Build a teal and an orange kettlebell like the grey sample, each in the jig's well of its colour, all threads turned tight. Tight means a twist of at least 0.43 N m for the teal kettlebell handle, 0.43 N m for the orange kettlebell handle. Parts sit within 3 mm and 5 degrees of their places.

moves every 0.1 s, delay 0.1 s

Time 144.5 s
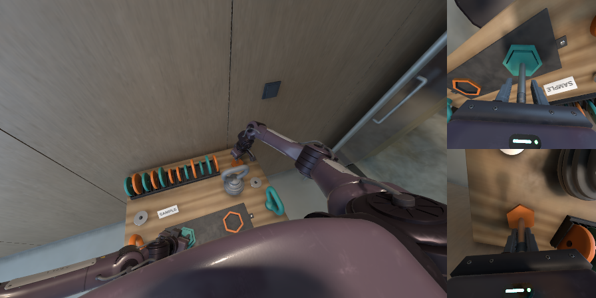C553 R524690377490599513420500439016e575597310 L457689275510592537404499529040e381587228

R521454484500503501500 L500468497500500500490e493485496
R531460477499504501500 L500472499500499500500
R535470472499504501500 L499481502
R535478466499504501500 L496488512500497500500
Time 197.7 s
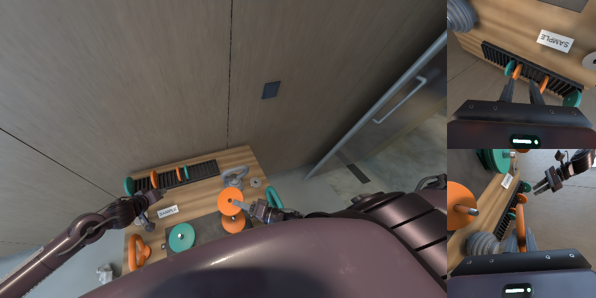C553 R515656296415528545467406496014e622580271 L429665317511581557412535467030e382592214

R512528480499503517500 L463510530491504515500
R505530485499504517500e478547477 L466514528491503515500
R498527492499503515500 L472517524492503514500
R491521499499502512500 L481518518494503511500
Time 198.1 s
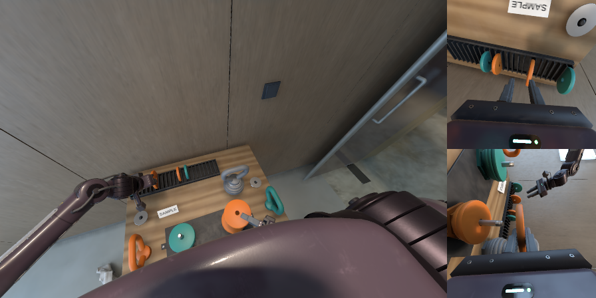C553 R520669288413508549491400499014e613598262 L413671330494589545406510469030e387598231

R490512502500502508500 L489514510496501507500
R494504501 L496506502498500503500
hold
R500497499
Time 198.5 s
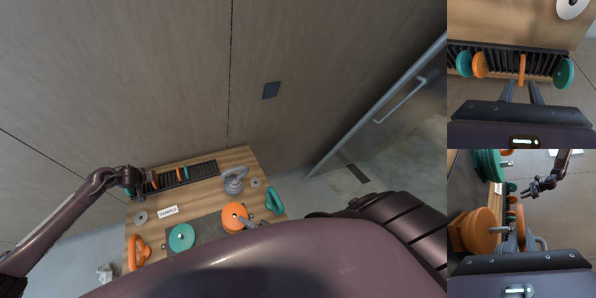C553 R518675288414501551499400501014e609604258 L409676334488591540405500470030e389599235

hold
L500500499
hold
hold
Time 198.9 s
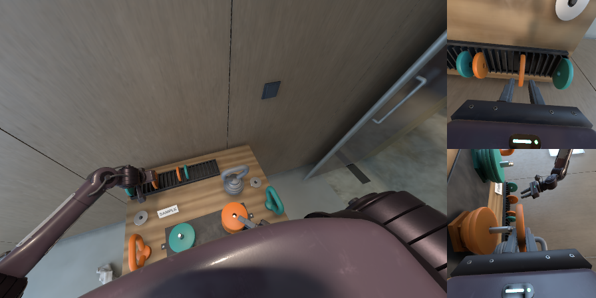C553 R517675289414501551499400501014e609604258 L409676334487591540405500470030e389599235

hold
R500500498501500502500 L499508503
R500502498502500503500 L497517508
R500502499 L496521510
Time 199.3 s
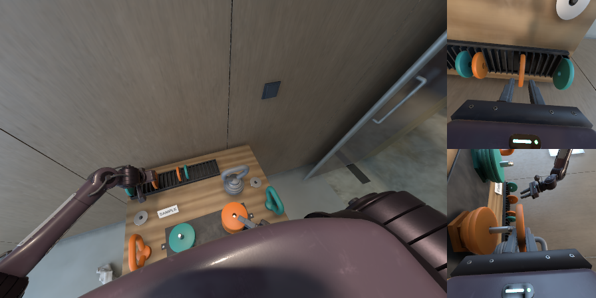C553 R517675289414501551500400500014e608605258 L408679336487591540405500470030e391600237

R500501500 L497522510501500500500
R500502500 L498520508
R500502499 L498515506
R500501498 L498511504
